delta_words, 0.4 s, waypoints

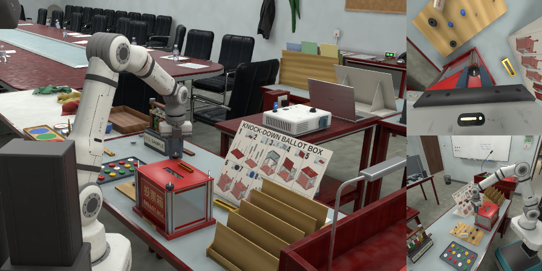R -88 573 1455, 0 100 0, 98 0 19, 24. Base. Camera 755, 1 32 95, 100 -2 0

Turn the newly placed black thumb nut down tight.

R down 1 cw 52 close 24 B500500500
